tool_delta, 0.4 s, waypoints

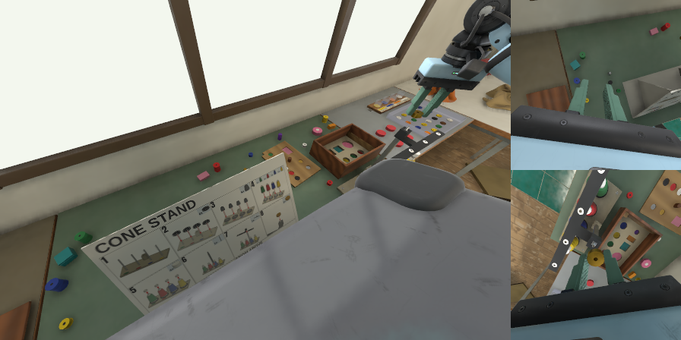R 457 259 433, 1 100 0, -97 1 26, 26. L -465 237 34, -5 86 51, 100 0 8, 26. Base. Head -30 50. Camera 1361, 0 77 64, 100 0 0

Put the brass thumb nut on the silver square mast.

R505498520499499499474 B500500500
